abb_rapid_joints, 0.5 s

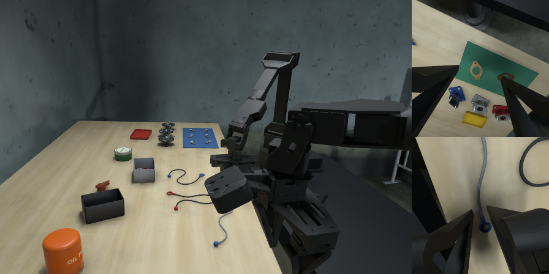R joints 42 -1 131 -2 46 132, 284 -275 13, 6 2 -100, 100 2 6, 22. L joints 39 3 92 2 84 42, 348 225 175, -1 -4 -100, -6 100 -4, 66. Camera 523 542 466, -17 -93 -32, -99 17 4
T_ROB_R: MoveAbsJ [41.9,-0.5,130.9,-1.6,46.2,131.8], vmax, fine, tool0;
T_ROB_R: g_MoveTo 21.9;
T_ROB_L: MoveAbsJ [39.2,3.2,92.1,2.3,83.8,42.5], vmax, fine, tool0;
T_ROB_L: g_MoveTo 66.0;

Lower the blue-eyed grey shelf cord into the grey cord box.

T_ROB_R: MoveAbsJ [42.6,-0.7,131.2,-1.2,47.3,131.6], vmax, fine, tool0;
T_ROB_R: g_MoveTo 0.0;
